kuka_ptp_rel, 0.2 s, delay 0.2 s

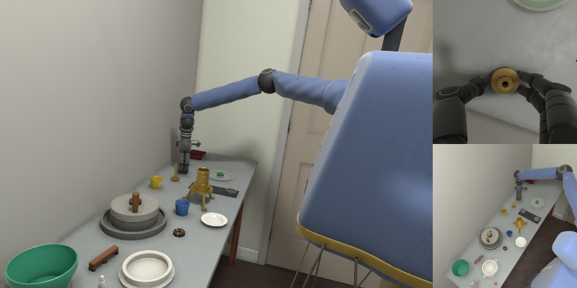R joints 97 35 -123 68 -64 16 -3, 930 -398 22, 0 0 -100, -62 78 0, 54, tips 0 -40 177, 15 37 178, -15 36 178. Torso joints 684. Base. Camera 27 869 579, 47 -84 -25, -85 -51 11

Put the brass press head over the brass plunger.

PTP_REL {A1 0.35, A2 0.15, A3 0.10, A4 0.33, A5 -0.31, A6 0.00, A7 0.07}
GRIP(34.2)
SET_thumb({thumb_x 0.0, thumb_y 9.7, thumb_z -4.7})
SET_index({index_x 0.0, index_y -9.2, index_z -3.4})
SET_middle({middle_x 0.0, middle_y -9.6, middle_z -3.3})
